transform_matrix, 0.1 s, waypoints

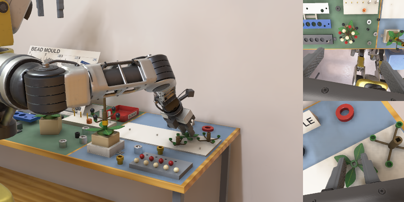R 685 -127 23, 61 -2 -79, -3 -100 0, 30. L 400 280 442, 0 0 -100, 0 -100 0, 110. Base. Camera -400 -930 527, 71 65 -28, 67 -74 0
right matrix: 0.789 -0.029 0.614 0.685 -0.023 -1.000 -0.017 -0.127 0.614 -0.001 -0.789 0.023; gripper: 0.030
left matrix: 1.000 0.000 0.001 0.400 0.000 -1.000 0.000 0.280 0.001 0.000 -1.000 0.442; gripper: 0.110
base: 0.000 0.000 0.000

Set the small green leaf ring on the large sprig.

right matrix: 0.789 -0.029 0.614 0.685 -0.024 -1.000 -0.016 -0.127 0.614 -0.001 -0.789 0.024; gripper: 0.010
left matrix: 1.000 0.000 0.001 0.400 0.000 -1.000 0.000 0.279 0.001 0.000 -1.000 0.442
